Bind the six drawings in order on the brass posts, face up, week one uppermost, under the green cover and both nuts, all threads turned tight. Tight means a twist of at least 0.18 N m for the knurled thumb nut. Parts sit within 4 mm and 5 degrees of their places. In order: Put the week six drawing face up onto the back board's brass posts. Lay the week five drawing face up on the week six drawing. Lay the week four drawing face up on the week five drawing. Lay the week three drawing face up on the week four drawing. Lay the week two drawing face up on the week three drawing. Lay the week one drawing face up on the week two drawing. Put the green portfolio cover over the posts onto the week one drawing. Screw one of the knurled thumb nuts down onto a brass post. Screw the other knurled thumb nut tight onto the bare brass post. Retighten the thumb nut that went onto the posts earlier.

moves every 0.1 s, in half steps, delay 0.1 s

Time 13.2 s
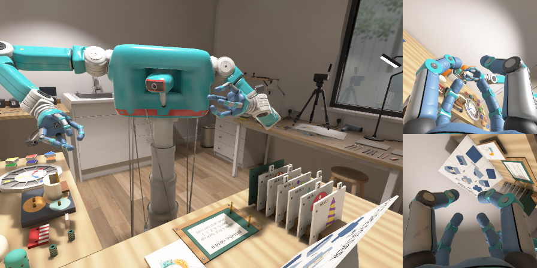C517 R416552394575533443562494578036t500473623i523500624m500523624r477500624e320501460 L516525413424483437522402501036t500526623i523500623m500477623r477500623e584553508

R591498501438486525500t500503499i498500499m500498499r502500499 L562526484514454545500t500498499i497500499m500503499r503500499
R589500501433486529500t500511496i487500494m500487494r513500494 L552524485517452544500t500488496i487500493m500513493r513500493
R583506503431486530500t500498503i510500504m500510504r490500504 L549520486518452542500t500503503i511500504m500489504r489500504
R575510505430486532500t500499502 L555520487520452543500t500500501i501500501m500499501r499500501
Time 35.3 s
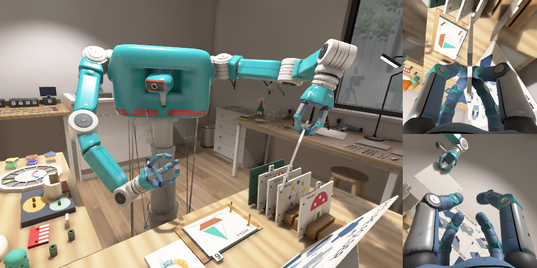C517 R483573406575436483466485407030t500478623i521500623m500521623r478500623e398556441 L569541396469595493587531539005t500509619i509500619m500491619r490500620e589501471

R499498502 L388508492523452529500
L389510493523452529500
L388510495525454530500i479499485r522499484
L388510495526454531500i479499485r522499484
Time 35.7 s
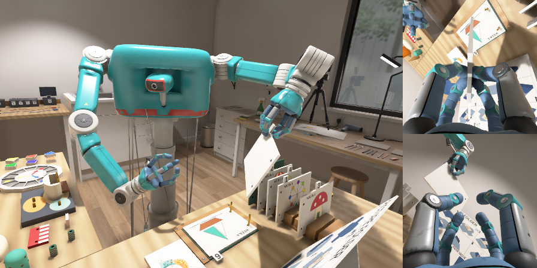C517 R483573406575436483466485407030t500478623i521500623m500521623r478500623e398556441 L544543394451587496559537572005t500509619i509500619m500491619r490500620e584508466

L390512496528456532500i479499485r522499484e480530487
L397514500527464529500i479499485m499520485r522499484
L407516503523470524500i479499484m499520485r522499483
L425518506516480516500i479498484m499520485r522499483
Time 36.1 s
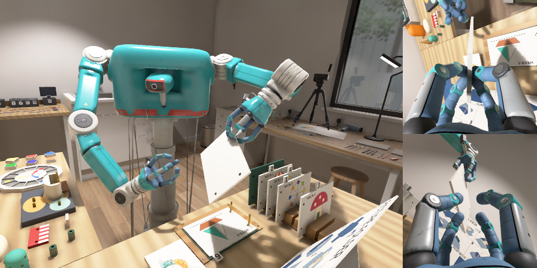C517 R483573406575436483466485407030t500478623i521500623m500521623r478500623e398556441 L520547393434575496528530591005t500509619i509500619m500491619r490500620e579515463

L448516507509490509500i479498484m499520485r522498483
L472508505504496505500i479498485m499520485r522498484
Li479498484m499520485r522498483
Li479498485m499520485r522498483
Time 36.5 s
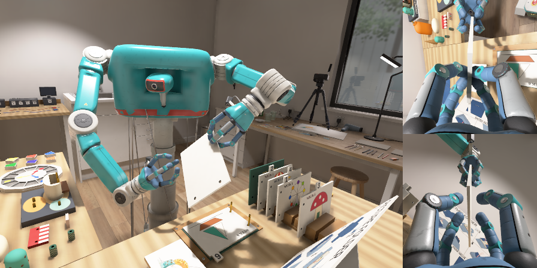C517 R483573406575436483466485407030t500478623i521500623m500521623r478500623e398556441 L513549394431572496522526594005t500509619i509500619m500491619r490500620e577518462

Li479498485m499520485r522498483
Li479498485m499520485r522498483
Li479498485m499520485r522498484
R503494502t500501500i499500500m500499500r501500500 Li479498485m499520485r522498484
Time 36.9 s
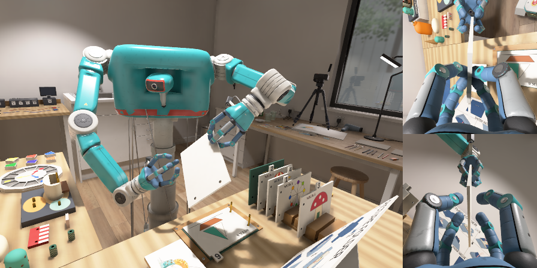C517 R483573406575436483466485407030t500478623i521500623m500521623r478500623e398556441 L513549394431572496522526594005t500509619i509500619m500491619r490500620e577518462

R511488504 Li479498485m499520485r523498484
R519480504 Li479498485m499520485r523498484
R525474500 Li479498485m499520485r523498484
R527472497t500502500i499500500m500499500r502500500 Li479498485m499520485r523498483
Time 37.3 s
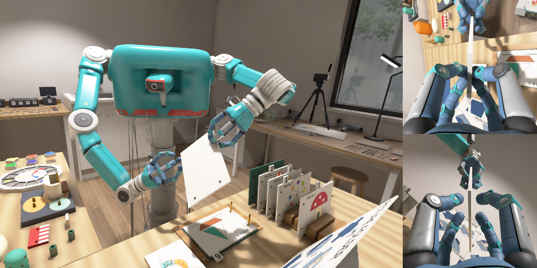C517 R486570406575436483466485407028t500479623i521500623m500521623r479500623e398555441 L513549394431573496522526594005t500509619i509500620m500490619r490500620e577518462

R530472496t500508497i490500496m500490496r511500496 Li479498485m499520485r523498483
R525478496t500504500i497500500m500497500r503500500 Li479498485m499520485r523498483
R517482498t500507497i490500496m500490496r510500496 Li479498485m499520485r523498483
R509488500t500513493i482500490m500482490r519500489 Lt500490494i479498485m499520485r523498483
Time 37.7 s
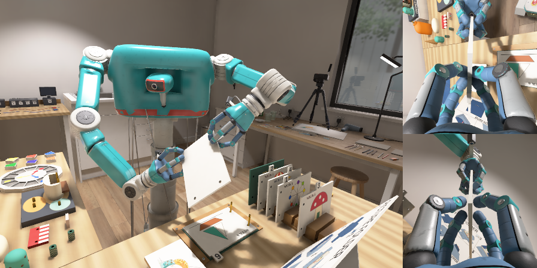C517 R492565405575436483466485407017t500485622i515500622m500515622r485500622e402553439 L513549394431573496522526594005t500509619i509500620m500490619r490500620e577518462

Rt500502499i497500499m500497499r503500499 Li479497485m499520485r523498483
Rt500495503i506500504m500506504r493500504 Li479497485m499521485r523497483
R499498502t500497502i503500502m500503502r498500502 Li479497485m499521485r523497483
Rt500508496i488500494m500488494r513500493 Li479497485m499521485r523497483
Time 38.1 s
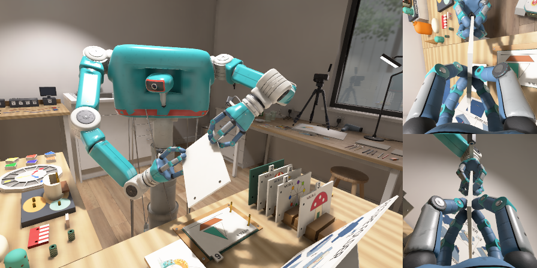C517 R492565405575436483466485407015t500485622i514500622m500514622r486500622e402553439 L513549394431573496522526594005t500509619i509500620m500491619r490500620e577518462

Rt500519488i474500482m500474482r527500481 Li479497485m499520485r523497483
Rt500520486i472500479m500472479r528500478 Li479497485m499521485r523497483
Rt500517489i475500481m500475481r526500480 Li480497485m499521485r523497483
Rt500516490 Li480497485m499521485r523497483
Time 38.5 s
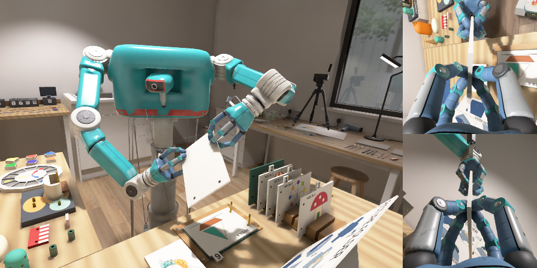C517 R492564405574436483466485407006t500491620i510500620m500510620r491500620e402553439 L513549394431573496522526594005t500509619i509500619m500491619r490500620e577518462

Rt500515490 Li480497485m499521484r523497482
R499498502499500502500 Li480497485m499521484r523497482
Li480497485m499521484r523497482
Li480497485m499521484r523497482
Li480497485m499521484r523497482
Lt500492495i484498489m499516488r518498487
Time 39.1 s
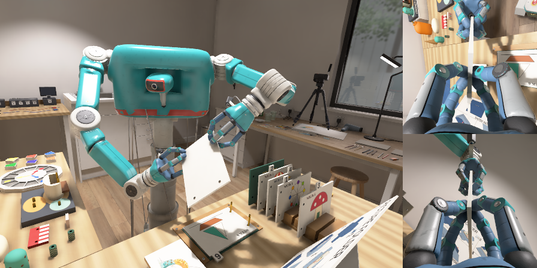C517 R492564405575436483466485407006t500491620i510500620m500510620r491500620e402553439 L513549394431573496522526594006t500510620i509500619m500491619r490500620e577518462

Lt500497499i494499497m500506497r507499497
Lt500501500i501500500m500499500r499500500
Lt500502500i502500500m500498500r498500500
Lt500503500i503500500m500497500r497500500
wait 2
Lr499500500
L501496503t500500499
L510486503
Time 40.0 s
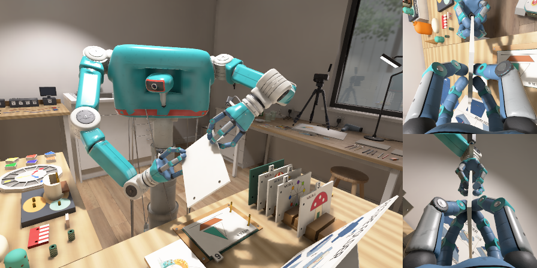C517 R492565405575436483466485407006t500491620i510500620m500510620r491500620e402553439 L513549394431573496522526594013t500514620i513500620m500487620r486500620e577518463

L523472504t500499499
L541452505
R495498504500500500500 L552442506498500499500t500498500i499500500m500501500r501500500
R477504508507500499500 L544460504497506494500t500499500
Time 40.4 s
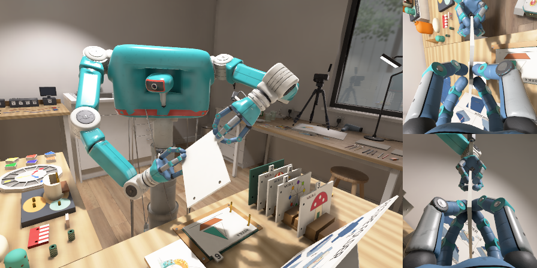C517 R492565405575436483466485407005t500491620i510500620m500510620r491500620e402553439 L518544394431572496522526594013t500513619i513500620m500487620r486500620e579515464

R455510514518500501500e443502496 L526486503493516487500t500502502i502500501m500498501r499500501
R437506518533502502500e409500495 L509508500490526481500t500505502i505500502m500495502r496500502
R432496519549504502500i475501481m500474480r526501480e389498502 L500524500490532476500t500506503i506500503m500494503r495500503
R440492517561500497500i475501481r526501480 L494534499491536475500i505500502
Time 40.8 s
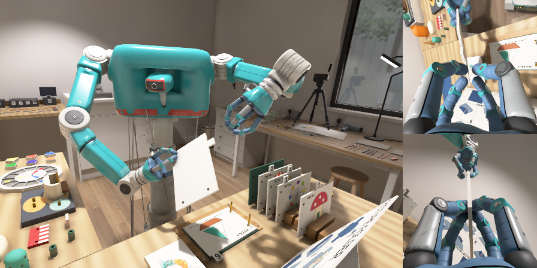C517 R481567407575442469464503407005t500491620i509500620m500510620r491500620e383553438 L525541395440580501538528588017t500515621i515500621m500485621r485500621e578510461

R456492510568496492500i475501481r526501480 L492538498491538475500i504500501r497500501
R479500497572492485500i475501481r526501480 L492540498491538475500t500502501m500498501
R499510486574490477500i475502481r526502480 L494542499491538475500
R514518478573488472500i475502481r526502480 L497544498493538476500r499500500
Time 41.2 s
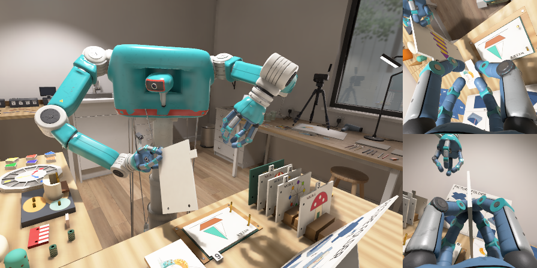C517 R474567407574460446470553421005t500491620i509500620m500510620r491500620e371554441 L524550394458590510567523571024t500519623i519500623m500481623r481500623e570509455

R525520472572488469500i475502481r526502480e519506499 L499546497493540476500
R529522468571490467500i475502481r526502480e528506495 L499546497493540476500
R533526466571492464500i475502481r526502480e533508498 L501548498495540476500
R537530463570494461500i475502480r526502479 L503548499497540477500
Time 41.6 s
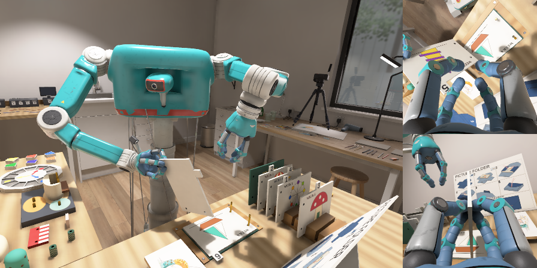C517 R478572401572475435490589455005t500491620i509500620m500510620r491500620e375555441 L524560394477596515586513549025t500520623i520500623m500481623r481500623e564510452

R539532462569496458500t500514490i475502480r526502479 L503546499497540477500
R538540464568498456500i475502480r526502479 L505546498499538477500
R538546464567500457500i475502481r526502480 L505546498501536478500
R536554468562502459500t500514491i475502481r526502480 L505542498502534480500
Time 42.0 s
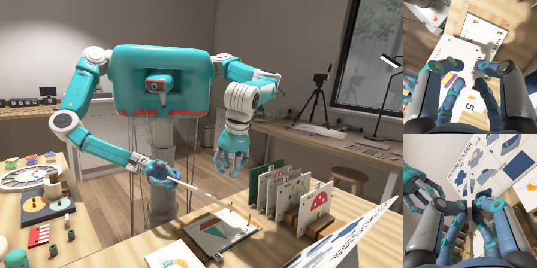C517 R488582391569492428524596513005t500491620i509500620m500510620r491500620e387558443 L526573393502598518598495517025t500520623i520500623m500481623r480500623e555513448

R532560472553504463500i475502481r526502480 L503536499503530483500
R520558484537504475500i475502480r526502479 L503528499502524485500
R508546493518502487500i475502480r526502479 L504520500501518489500
R501524498i475502480r526502479 L502510501501510494500
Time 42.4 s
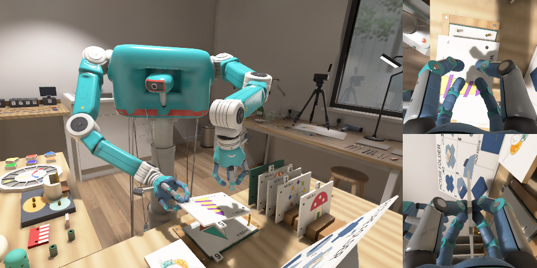C517 R494594386567501426544580541005t500491620i509500620m500510620r491500620e397560446 L527580392516597518599484497025t500520623i520500623m500481623r480500623e549514447

R500504500i475502480r526502479
R501498503500500500500i475502480r526502479
Ri475502480r526502479
R501496503i475502480m499474479r526502479
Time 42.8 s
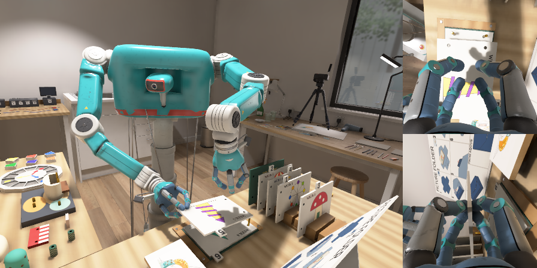C517 R494598385567502426546578544005t500491620i509500620m500510620r491500620e399561447 L528582392520596518598481493025t500520623i520500623m500481623r480500623e548515446

R508496507i475502480r526502479
R517496514500502500500i475503480r526503479
R522498519i475503480m499474479r526503479
R522500522499502502500i475503480m499474479r526503479
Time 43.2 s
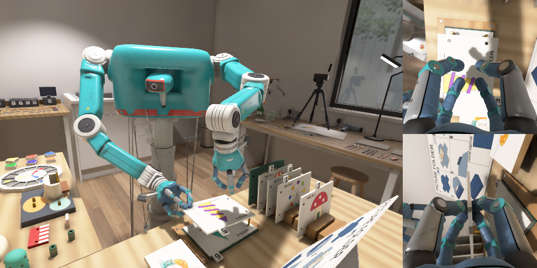C517 R497598387566502425546578543005t500491620i509500620m500510620r491500620e402561448 L528582392520596518598481493025t500520623i520500623m500481623r480500623e548515446

R516504516i475503480m499474479r526503479
R509506509i475503480m499474479r526503479
Ri475503480m499474479r526503479
Ri475503480m499474479r526503479
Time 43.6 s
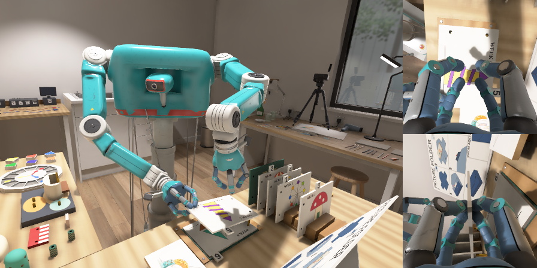C517 R500599390566503425546578543005t500491620i509500620m500510620r491500620e405562450 L528582392520596518598481493025t500520623i520500623m500481623r480500623e548515446

Ri475503480m499474479r526503479
Ri475503480m499474479r526503479
R499498502i475503480m499474479r526503479
Ri475503480m499474479r526503479
R500500500i475503480m499474479r526503479
R500502500i475503480m499474479r526503479
R499502502500502500500i475503480m499474479r526503479
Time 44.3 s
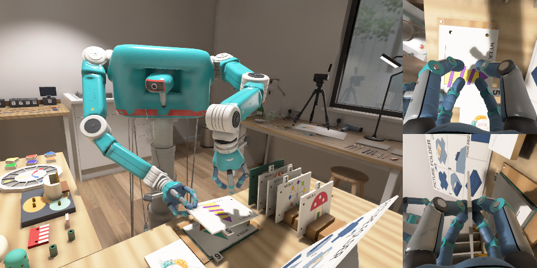C517 R500600389566503425546578543005t500491620i509500620m500510620r491500620e405562450 L528582392520596518598481493025t500520623i520500623m500481623r480500623e548515446

R499504502i475503480m499474478r526503479
R499508502t500513491i475503480m499474478r526503479
R499510502i475503480m499474478r526503479
R499510502i475503480m499473478r526503479
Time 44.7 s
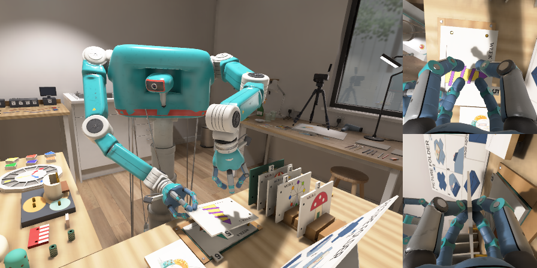C517 R500602389565503424546578542005t500491620i509500620m500510620r491500620e407562451 L528582392520596518598481493025t500520623i520500623m500481623r480500623e548515446

R499508502i475503480m499473478r526503479
R499504502t500513492i475503480m499473479r526503480
Ri475503480m499474478r526503480
R500498500i475503480m499473478r526503479
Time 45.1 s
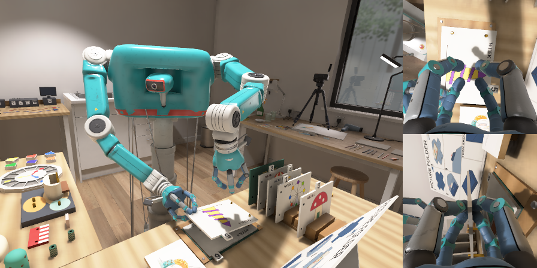C517 R500604389565503424546578543005t500491620i509500620m500510620r491500620e408562451 L528582392520596518598481493025t500520623i520500623m500481623r480500623e548515446

Ri475503480m499473478r526503479
Ri475503480m499473478r526503479
R499498502i475503480m499473478r526503479 L504496505498500503500t500502500i502500501m500497500r498500500
R499502502502500501500i475503480m499473478r526503479 L531484515498500520500e563490519
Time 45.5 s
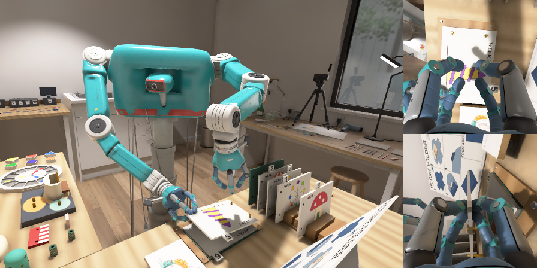C517 R500604389565503424546578543005t500491620i509500620m500510620r491500620e409562451 L528582392519597517598482493026t500520623i520500623m500480623r480500623e549515447

R499508502506500501500t500510494i480502486m499479484r521502485 L562470528496500539500m500498500
R502514501508500502500t500503498i493501496m500492496r508501496 L589462541492500551500i501500500
R502518501509500505500t500499500i501500500m500501500r499500500 L602460550489502553500
R501510503t500498500i502500500m500502500r498500500 L603462558485502544500
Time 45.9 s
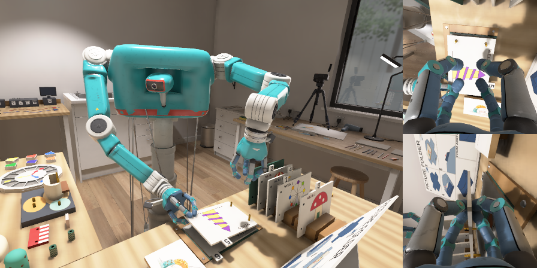C517 R500607389565507425545577546006t500490620i509500620m500510620r491500620e409562452 L542576399490599513599511493030t500522623i521500623m500479623r479500623e570514456

R497502505t500499500 L601466561482502531500
R492498510502500501500 L601474565482504515500e584478604
R487496516 L599482569481504501500
R479494525 L595490571482502488500
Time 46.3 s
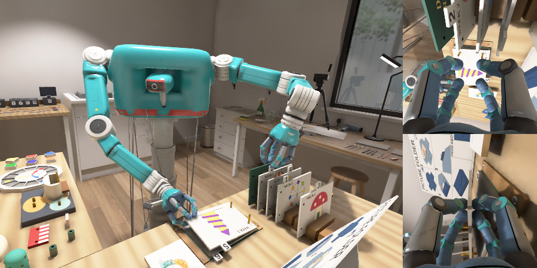C517 R499608390565510425543576548011t500488621i512500621m500512621r488500621e409562452 L564570412472596499595528487030t500522623i521500623m500479623r479500623e593512479

R474494531t500501499i498500499 L593500572480502478500
R476494526m500499499 L586518568482502474500
R482492520496500500500i499500500m500499500 L574532557486500476500
R487470516481496505500t500497502i503500502m500502502r497500502 L548544534491500483500
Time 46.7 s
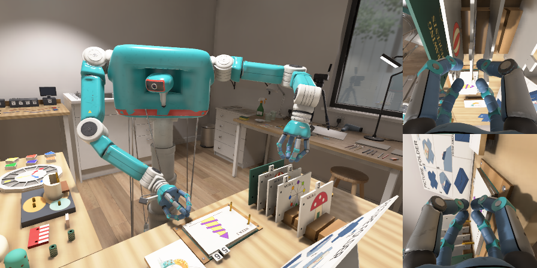C517 R494607396565509425543577547009t500489620i511500620m500512620r488500620e399566454 L586573428490598485598508483030t500522623i521500623m500479623r479500623e604504505

R489448512462494515500t500491503i509500503m500508503r492500502e472492484 L523546513495500493500
R494446506441496524500t500490503i510500502m500509502r491500502 L508528502
R498456503426496530500 L502508501
R500464504421500531500i505500501
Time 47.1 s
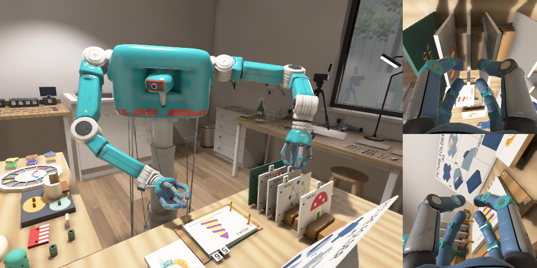C517 R492597398568489427528595512026t500480623i519500622m500519622r481500622e396564451 L589580430493598483598504483030t500522623i521500623m500479623r479500623e604506507

R499468502418506532500r498500501
R495468504418508532500t500499500m500501501
R492466507417510534500
R487462511417514534500r499500500
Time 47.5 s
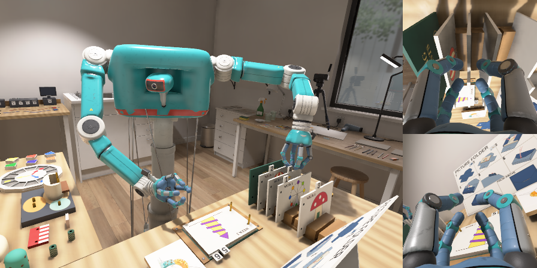C517 R491590399570462439503587450029t500479623i521500623m500521623r479500623e402562450 L589580430493598483598504483030t500522623i521500623m500479623r479500623e604506507

R483460514418516532500
R481458514417518529500
R480458516417518525500
R479456518419518521500
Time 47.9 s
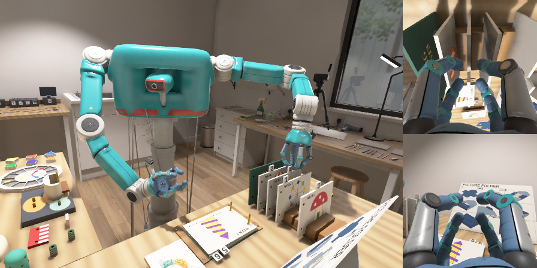C517 R487581403573445460479538410030t500478623i521500623m500521624r478500623e401560447 L589580430493598483598504483030t500522623i521500623m500479623r479500623e604506507

R477458517422518516500
R480464516434516511500
R484472512450512507500
R491482509473506503500
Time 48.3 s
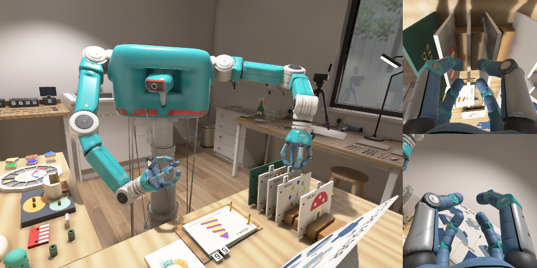C517 R483573406575436481467489406030t500478623i521500623m500521623r478500623e398557442 L589580430493598483598504483030t500522623i521500623m500479623r479500623e604506507

R498492503490502501500
hold
hold
L498506499t500499500i498500500m500501500r501500500
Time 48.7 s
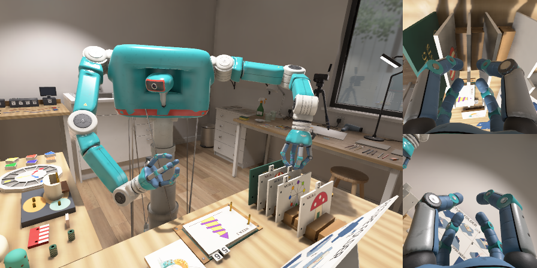C517 R483573407575436483466485407030t500478623i521500623m500521624r478500623e397557442 L589580430493598483598504483030t500522623i521500623m500479623r479500623e604506507

L497514498t500496500i496500500m500504500r504500500
R499498502 L497524498t500496499i495500498m500505498r505500498
L496528495t500489495i485500493m500515493r515500493
L496522495t500498499i496500499m500503499r503500499
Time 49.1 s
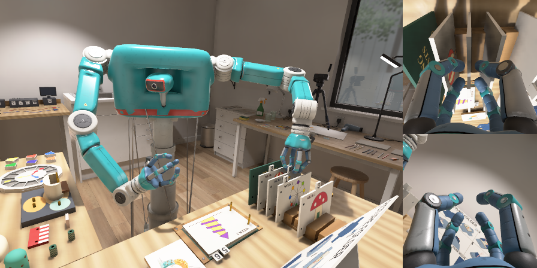C517 R483573407575436483466485407030t500478623i521500623m500521623r478500623e397557442 L588584429493598483598504483023t500518623i518500622m500482622r482500622e604508506

L498514499t500493497i490500496m500510496r510500496
L499506502t500490495i486500492m500514492r514500492
Lt500483490i477500484m500523484r523500484
L499498502t500486491m500520486r521500485
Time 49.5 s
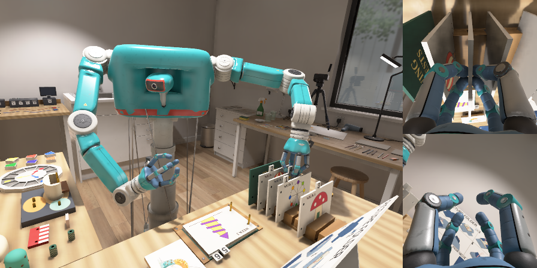C517 R482573407575436483466485407030t500478623i521500623m500521624r478500623e397557442 L588587428493598483598504483006t500510619i509500619m500491619r490500619e603510504

L499492502t500488492
L498470503
L497442505
L494412506
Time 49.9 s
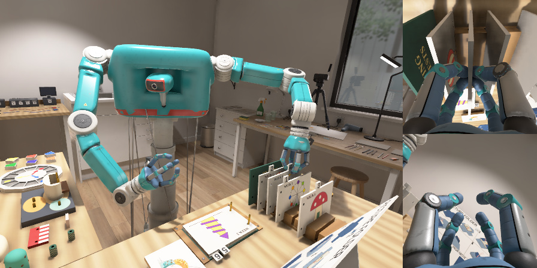C517 R483573407575436483466485407030t500478623i521500623m500521623r478500623e397557442 L587583429493598483598504483006t500510619i509500619m500491619r490500619e604509505

L492390507501500498500
L491382509
L485382506
L472388496503490504500e496456491
